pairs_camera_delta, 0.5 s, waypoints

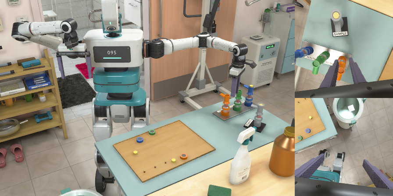R -361 -114 1562, 2 87 50, -100 0 4, 128. L 494 -29 1736, 3 86 50, -55 43 -71, 35. Base. Camera 1030, -2 -87 -50

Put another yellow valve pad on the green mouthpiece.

R: position x=+0 y=+0 z=+0 | L: position x=-136 y=+110 z=-98 rotation rx=-0.2 ry=-0.2 rz=+0.4 | base forward=+0 left=+0 turn_left=+0.0
